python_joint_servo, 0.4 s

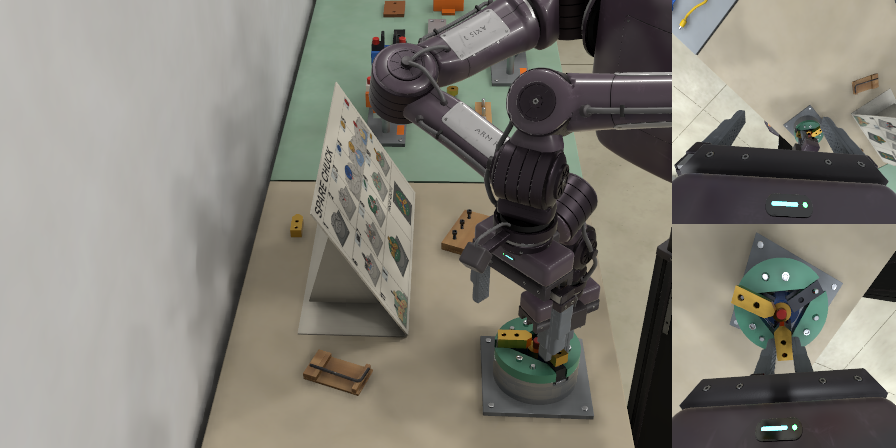R joints 82 13 -114 113 -69 -17 112, 298 -13 105, 0 0 -100, -97 24 0, 22. L joints 124 19 -116 92 -76 31 159, 506 81 367, 0 0 -100, 0 -100 0, 110. Torso joints 887. Base. Camera 1168 626 1161, -47 -64 -61, -78 63 -5
right.servo_j([1.435, 0.223, -1.981, 1.967, -1.205, -0.291, 1.955])
right.gripper.move(0.022)
left.servo_j([2.165, 0.332, -2.023, 1.599, -1.320, 0.549, 2.778])
left.gripper.move(0.110)
torso.move(0.887)
base.move(0.000, 0.000, 0.000)

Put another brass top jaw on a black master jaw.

right.servo_j([1.419, 0.219, -1.995, 1.947, -1.190, -0.305, 1.939])
right.gripper.move(0.000)
